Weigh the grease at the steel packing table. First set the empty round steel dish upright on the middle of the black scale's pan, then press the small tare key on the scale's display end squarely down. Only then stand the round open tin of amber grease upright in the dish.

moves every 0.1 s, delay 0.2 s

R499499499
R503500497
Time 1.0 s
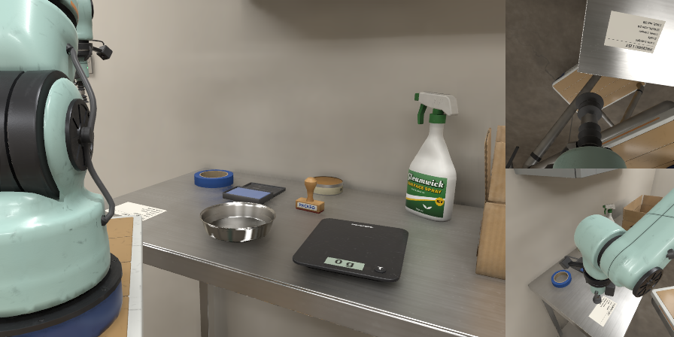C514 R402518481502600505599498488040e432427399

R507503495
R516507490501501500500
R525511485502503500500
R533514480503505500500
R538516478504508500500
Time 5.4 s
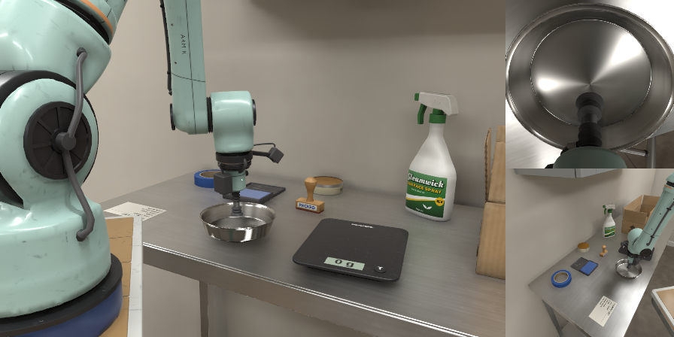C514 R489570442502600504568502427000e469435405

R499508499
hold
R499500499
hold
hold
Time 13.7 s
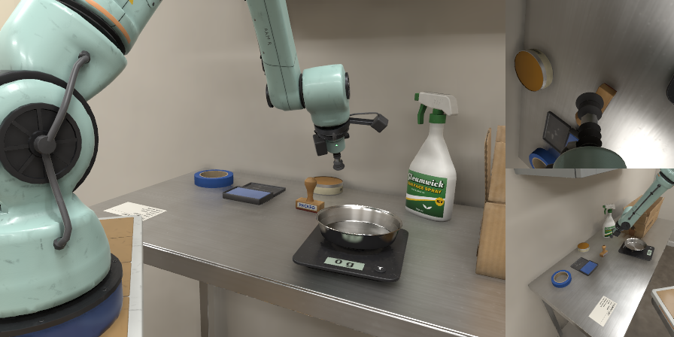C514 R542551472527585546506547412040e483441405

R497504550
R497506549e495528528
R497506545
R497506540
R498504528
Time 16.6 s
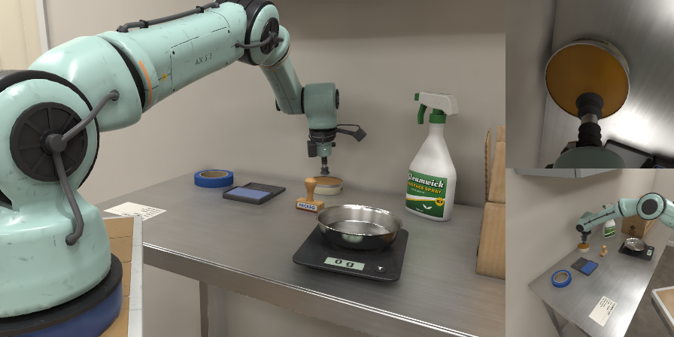C514 R544569514509599514497515401000e493490431

R499507499
R499503499
hold
hold
R499495499
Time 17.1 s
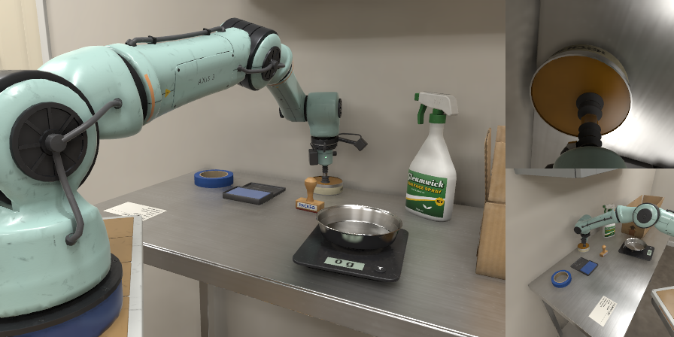C514 R544573514507599512497512401000e493494432

R499488499
R500475499
R500465497
R499457489
R498454480
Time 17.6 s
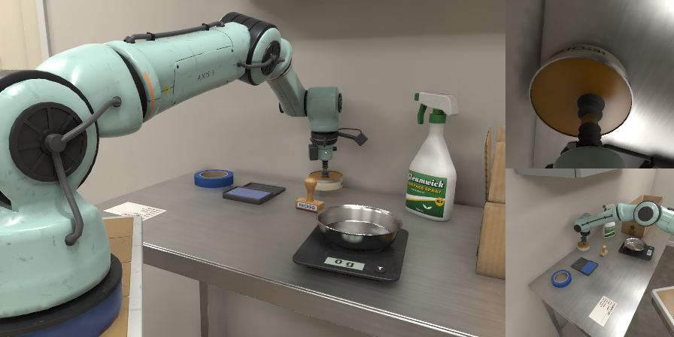C514 R544566514508599512497512401000e493488430

R498460469500500501500
R498471459499500501500
R499484451e497454471
R499493448
R498497447499500501500
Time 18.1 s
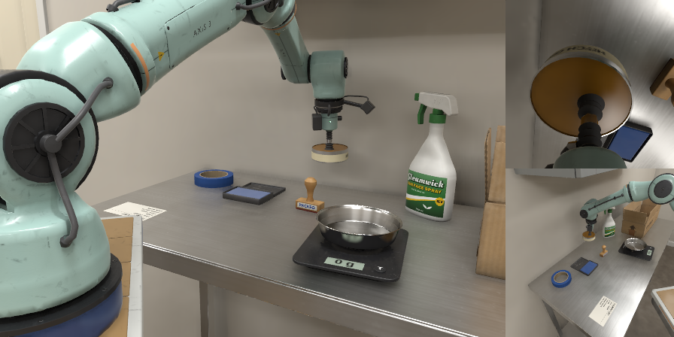C514 R544547498507599511497512401000e493461416

R498498446
R498498447499500500500
R498498447499500500500
R498499446499500501500
R498499446
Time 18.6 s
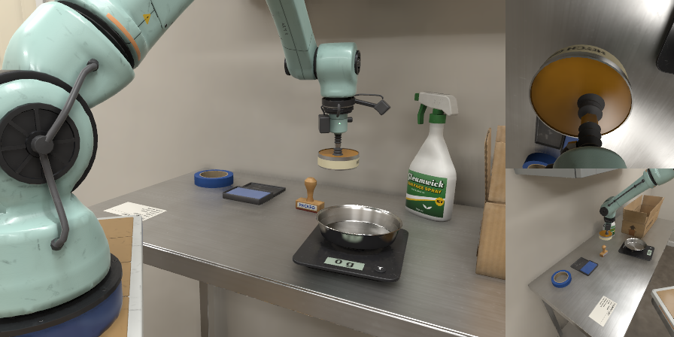C514 R544546471506599510497511401000e492446403

R498498447499500500500
R498499447499500500500e493483477
R498502447
R498506450
R498513459
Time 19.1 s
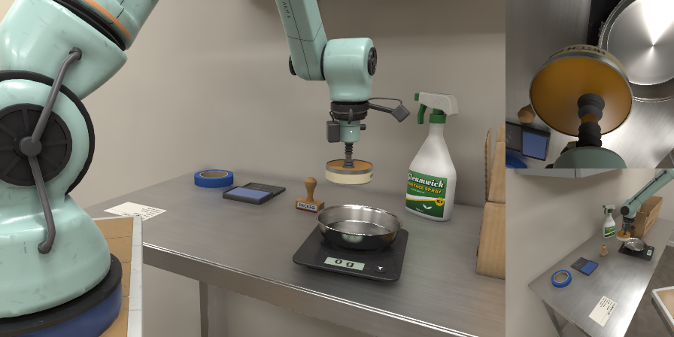C514 R543546441505599509496509400000e490434388

R498518471
R499516484
R500512493
R499506498
hold
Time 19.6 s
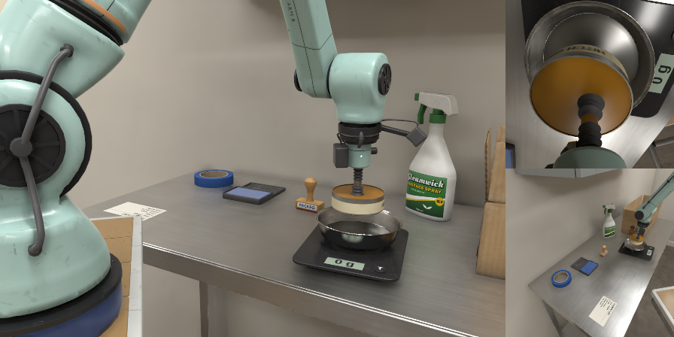C514 R543554422505599509496509400000e492433382

hold
hold
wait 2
R499499502
hold
hold
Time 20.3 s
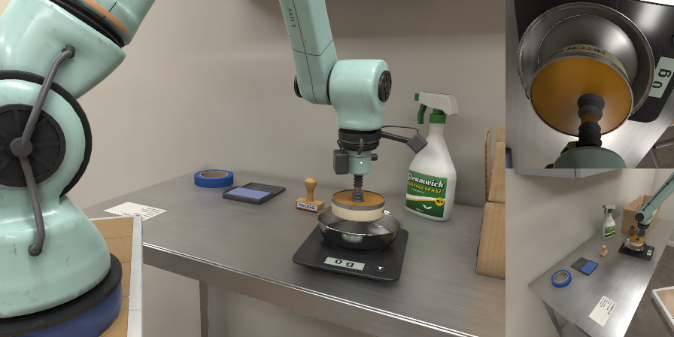C514 R543556422505599509496509400000e492433382

hold
R500506499
R501512499
R501516499
R500517499500500500500
R500514499
